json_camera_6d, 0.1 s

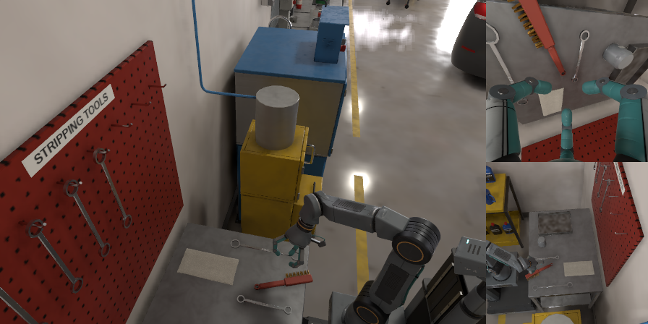R 161 357 1196, -36 84 40, -57 14 -81, 51, tips 0 -34 135, 29 17 135, -29 17 135. Camera 1233, 0 -75 -66
{"arm": {"position": [0.161, 0.357, 1.196], "rotation": [0.736, 0.520, -0.434, -0.573, 0.136, -0.808], "gripper": 0.051, "thumb": [0.000, -0.034, 0.135], "index": [0.029, 0.017, 0.135], "middle": [-0.029, 0.017, 0.135]}}

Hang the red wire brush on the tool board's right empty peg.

{"arm": {"position": [0.156, 0.378, 1.204], "rotation": [0.849, 0.446, -0.285, -0.447, 0.316, -0.837], "gripper": 0.052, "thumb": [0.000, -0.034, 0.136], "index": [0.029, 0.017, 0.134], "middle": [-0.029, 0.017, 0.135]}}
